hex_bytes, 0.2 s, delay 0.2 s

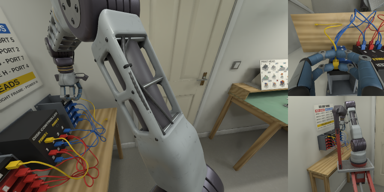R -374 296 465, -7 100 -4, 14 -3 -99, 0, tips 19 -7 130, 18 5 131, -18 12 130, -18 -13 131. Base. Camera 1414, 0 51 86, 100 0 0

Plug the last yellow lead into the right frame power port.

800800800800800800D047FC7F08078008267FE8008198068007F280B800800800
